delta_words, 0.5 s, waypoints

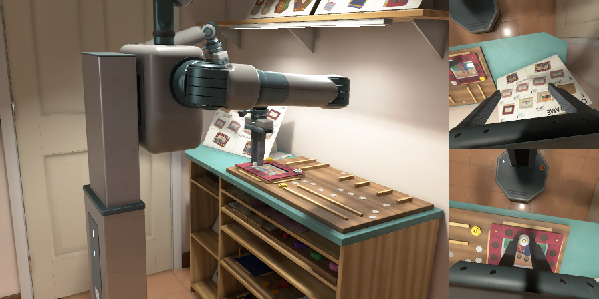R 133 449 1571, 0 100 -1, -50 1 87, 30. L 3 211 1918, 26 95 14, -49 0 87, 128. Base. Camera 524, 0 25 97, 100 -2 0

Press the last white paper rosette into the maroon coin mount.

R left 55 down 10 away 81 tipaway 1 close 10 L tipaway 0 B500500500
